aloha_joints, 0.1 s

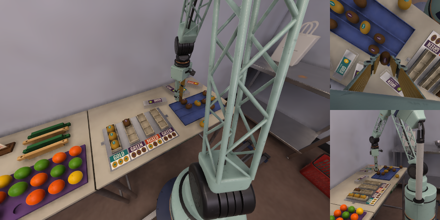R joints 24 21 125 -2 33 -45, 555 -241 977, 0 -3 -100, -39 92 -3, 41. Torso joints 63. Base. Head -30 46. Camera 50 170 1493, 60 -35 -72, -50 -87 0
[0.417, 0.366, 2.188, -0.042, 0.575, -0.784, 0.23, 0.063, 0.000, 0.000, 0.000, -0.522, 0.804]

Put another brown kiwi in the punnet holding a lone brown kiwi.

[0.347, 0.344, 2.228, 0.001, 0.571, -0.697, 0.22, 0.063, 0.000, 0.000, 0.000, -0.522, 0.804]
